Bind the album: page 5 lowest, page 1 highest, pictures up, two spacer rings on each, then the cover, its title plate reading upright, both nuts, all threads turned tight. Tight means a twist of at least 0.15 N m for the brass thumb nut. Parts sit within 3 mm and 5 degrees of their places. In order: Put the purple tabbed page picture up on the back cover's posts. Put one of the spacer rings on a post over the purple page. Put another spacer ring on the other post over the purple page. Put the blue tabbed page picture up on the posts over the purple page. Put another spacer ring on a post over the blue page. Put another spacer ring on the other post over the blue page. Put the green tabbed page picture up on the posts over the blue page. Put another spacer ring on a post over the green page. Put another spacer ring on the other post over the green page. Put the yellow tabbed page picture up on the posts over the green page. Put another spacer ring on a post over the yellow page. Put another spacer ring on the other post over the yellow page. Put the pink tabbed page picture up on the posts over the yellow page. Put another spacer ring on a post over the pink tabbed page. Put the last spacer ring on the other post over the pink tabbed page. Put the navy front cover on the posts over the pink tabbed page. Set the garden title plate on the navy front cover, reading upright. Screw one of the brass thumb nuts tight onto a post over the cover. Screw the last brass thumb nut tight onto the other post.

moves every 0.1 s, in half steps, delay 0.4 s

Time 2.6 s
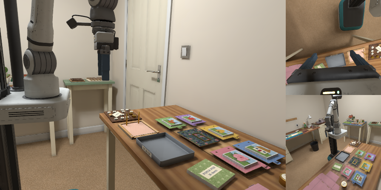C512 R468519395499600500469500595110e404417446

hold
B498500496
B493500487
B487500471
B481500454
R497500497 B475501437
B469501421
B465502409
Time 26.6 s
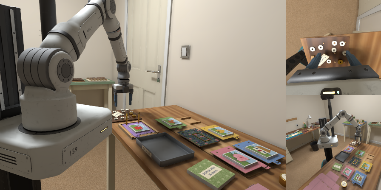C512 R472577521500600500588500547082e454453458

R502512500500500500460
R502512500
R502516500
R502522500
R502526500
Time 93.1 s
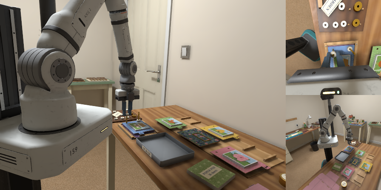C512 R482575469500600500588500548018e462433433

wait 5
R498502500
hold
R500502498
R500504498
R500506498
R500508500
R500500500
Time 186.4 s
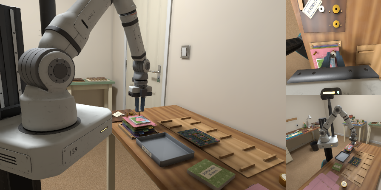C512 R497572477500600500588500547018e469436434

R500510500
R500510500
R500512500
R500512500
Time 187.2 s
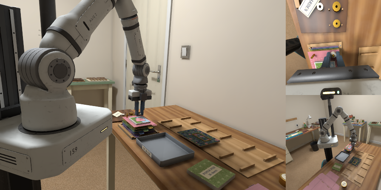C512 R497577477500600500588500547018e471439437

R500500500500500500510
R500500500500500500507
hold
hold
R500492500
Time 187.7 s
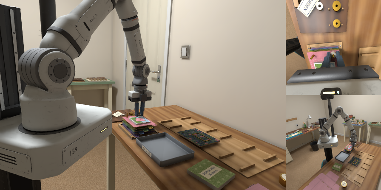C512 R497578477500600500588500547018e471440437

R500478500
R495472505
R486476513500498500500
R479486526500488500500
R473496534500476500500
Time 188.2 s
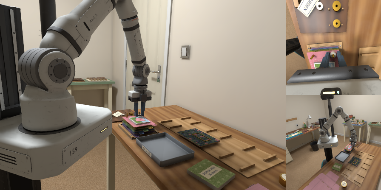C512 R497578477500600500588500547025e471440437

R467502539500468500500
R467504539500464500500
R467506539500464500500
R467508539500464500500
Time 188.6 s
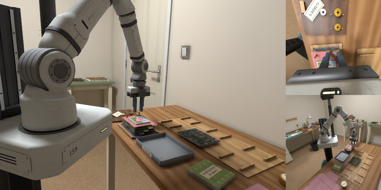C512 R495573480500600500586500551025e468437436

R467508539500464500500
R467508539500466500500
R467510539500466500500
R468510537500466500500
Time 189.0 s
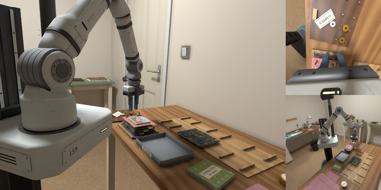C512 R488573488500600500571500571025e464439441

R467512539502470500500
R467520539502480500500
R473524532500490500500
R483528520500496500500
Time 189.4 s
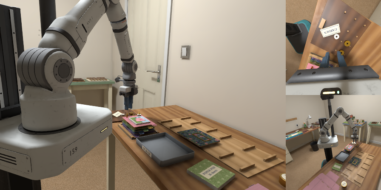C512 R481576497500600499550500587025e460443446

R492522508
hold
hold
hold
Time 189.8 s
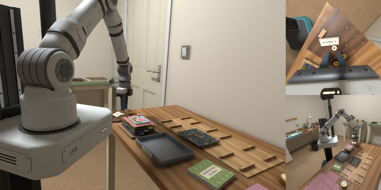C512 R474580506500600500535500594025e457448453

hold
hold
R502508499
R504516499
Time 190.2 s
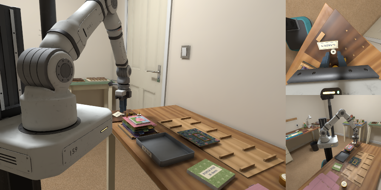C512 R474582506500600500535500594025e457449454

R504520499
R502520499
R500520500
R500518500
R500512500
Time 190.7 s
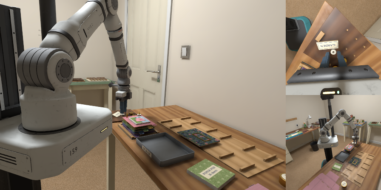C512 R474585506500600500535500594025e457450455

hold
hold
R500502500500500500486
hold
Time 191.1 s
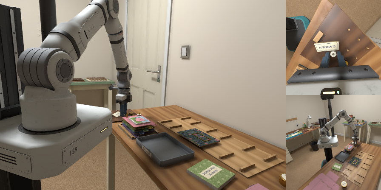C512 R474588506500600500535500594026e458453457

hold
hold
R500502500
hold
R500492500500500500492
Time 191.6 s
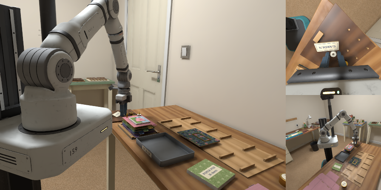C512 R474588506500600500535500594022e458453457

R500474500
R501454494
R505442481
R508444467500506500500
R511456455500520500500
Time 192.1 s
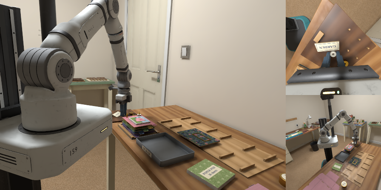C512 R474588506500600500535500594019e458453456

R513470450500530500500
R515478448500534500500
R516482446500536500500
R514486444500538500500
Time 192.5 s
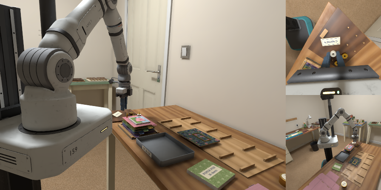C512 R475577502500600500536500593019e457445449

R514488444498538500500
R514488444498536501500
R516488444500536500500
R514488444500538500500
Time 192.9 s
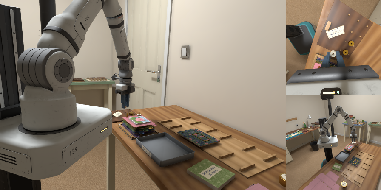C512 R478572491500600501558499582019e458437441

R514490444500532500500
R514494446500522500500
R512502453498514500500
R507510471
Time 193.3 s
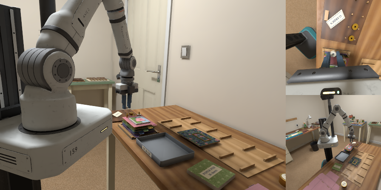C512 R481569479500600500578500562019e459432434

R503512486
hold
hold
hold
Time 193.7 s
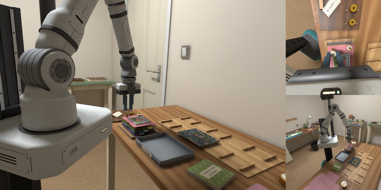C512 R484568467500600500588500547019e461429428

hold
hold
hold
hold
R500502502
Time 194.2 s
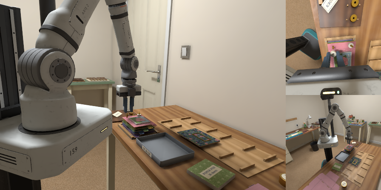C512 R484570466500600500589500546019e461429428

R497504505
R496506509
R496506509
R496506507
R496506507
R497508505
R500510502
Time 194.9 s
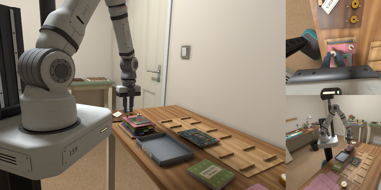C512 R483571467500600500589500546019e461430429

R500512500
R500512500
R500512500
R500510500
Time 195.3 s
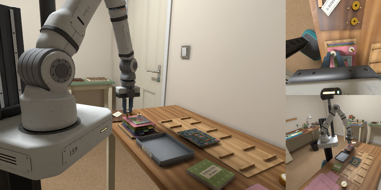C512 R483572468500600500589500547019e461431431

R500510500
R500510500
R500512500
R500512500
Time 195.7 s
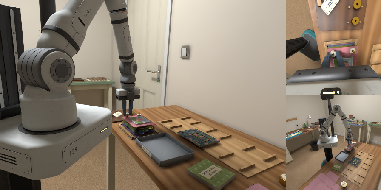C512 R483575468500600500589500546019e462433433

R500508500
R500504500
hold
hold
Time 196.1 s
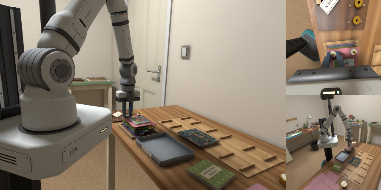C512 R483577468500600500589500546019e463434434

R500500500500500500528
hold
hold
hold
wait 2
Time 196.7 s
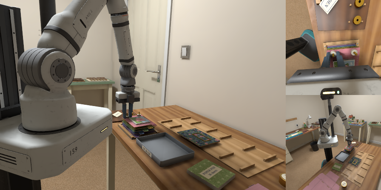C512 R483578468500600500589500546019e464435435

R500498498
R500484500
R502472499
R514472495
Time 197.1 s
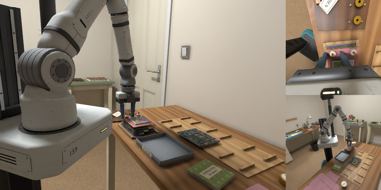C512 R483578468500600500589500546047e464435435

R533480490
R560488482
R583494473
R597498469
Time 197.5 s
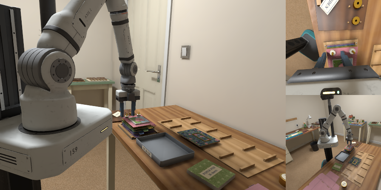C512 R483574468500600500589500546047e463432432

R603502466
R608504465
R608504465500498500500
R608504465
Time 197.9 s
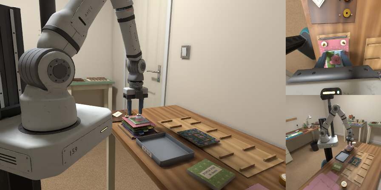C512 R495572464500600500589500546047e468432428

R605504467
R605506467
R607504467
R606504465
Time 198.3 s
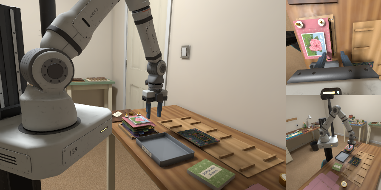C512 R517573457499600500588501547047e481436423

R601506466
R590510471
R571512479
R545516486
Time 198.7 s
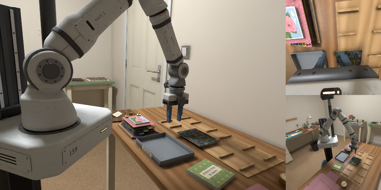C512 R540574449499600500588501547047e493442419

R522516493
R507512498
hold
hold
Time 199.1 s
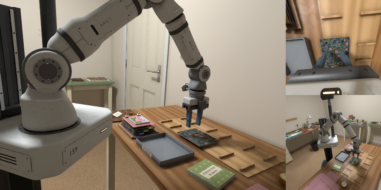C512 R560576443499600500588501547047e503450415

hold
hold
R502510500
R504522501
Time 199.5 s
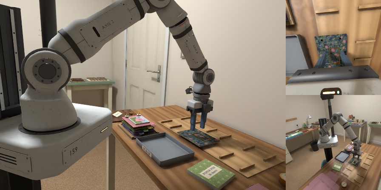C512 R563578442499600500588501547047e505452415

R504528501
R502526500
R500520500
R500516500
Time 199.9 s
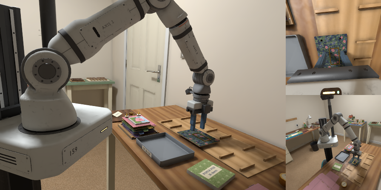C512 R563580442500600500588500547047e506453415

R500508500
hold
hold
R500500500500500500484
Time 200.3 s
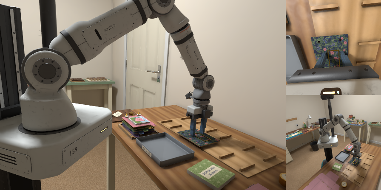C512 R563585442500600500588500547047e508457416

hold
hold
hold
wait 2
R500498500
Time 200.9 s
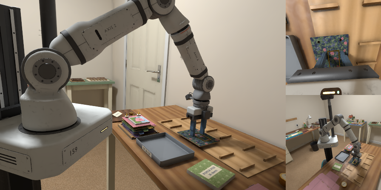C512 R563585442500600500588500547043e508457416

R498486500
R496468501
R480456505
R462454511
R438460517
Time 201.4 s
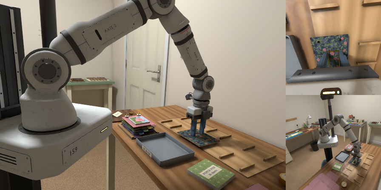C512 R563585442500600500588500547039e508457416

R418466521
R408474522
R405478524
R403482523
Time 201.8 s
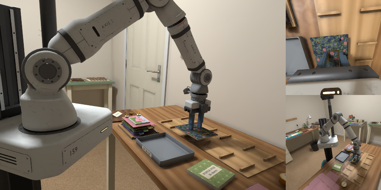C512 R559578443500600500588500547039e503450415

R401484525
R401486525
R403486525
R405486524
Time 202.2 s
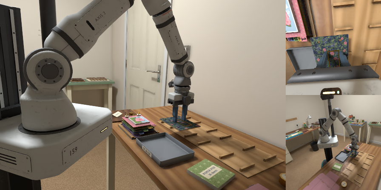C512 R540572448500600500588500547039e492440417

R408488522
R421492519
R438498515
R463506509
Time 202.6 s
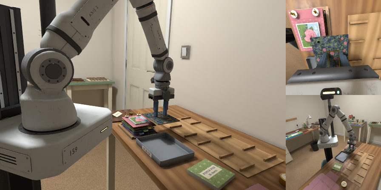C512 R519569454500600500588500547039e479433420

R482510506
R493508502
R498502500
hold
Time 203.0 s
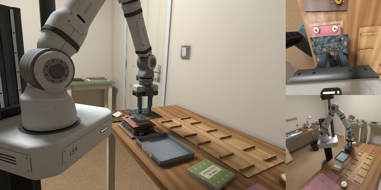C512 R502567458500600500588500547039e470429422

hold
hold
hold
hold
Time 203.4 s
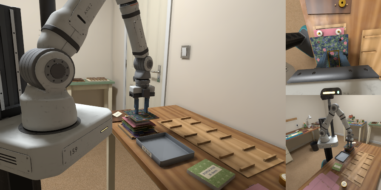C512 R500568459500600500588500547039e469430423

R500500502
R497502505
R494504509
R494504509
R494502509
R494502509
R493504511
R493504511
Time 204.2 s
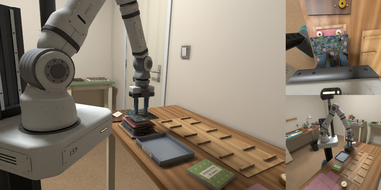C512 R499569460500600500588500547039e469430424

R496502509
R496502507
R496506507
R497508505
